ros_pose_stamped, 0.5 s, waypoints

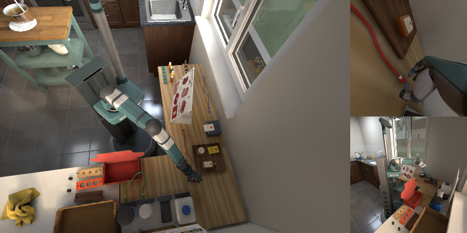R 777 -9 777, 29 -42 -86, 82 57 0, 10, tips 18 29 106, 18 65 107, 6 43 74. Base. Camera 661 -209 2037, -23 38 -89, 78 62 6
pose: {position: {x: 0.7773, y: -0.0085, z: 0.7771}, orientation: {x: 0.447, y: 0.854, z: -0.124, w: 0.237}}
gripper: {position: 0.0102}
thumb: {thumb_x: 0.0176, thumb_y: 0.0290, thumb_z: 0.1056}
index: {index_x: 0.0177, index_y: 0.0651, index_z: 0.1070}
middle: {middle_x: 0.0063, middle_y: 0.0433, middle_z: 0.0737}
base: {forward: 0.0000, left: 0.0000, turn_left: 0.000}

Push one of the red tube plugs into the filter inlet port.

pose: {position: {x: 0.7764, y: -0.0081, z: 0.7602}, orientation: {x: 0.447, y: 0.854, z: -0.124, w: 0.238}}
gripper: {position: 0.0015}
thumb: {thumb_x: 0.0176, thumb_y: 0.0335, thumb_z: 0.1063}
index: {index_x: 0.0188, index_y: 0.0571, index_z: 0.1080}
middle: {middle_x: 0.0063, middle_y: 0.0434, middle_z: 0.0746}
base: {forward: 0.0002, left: 0.0000, turn_left: 0.000}
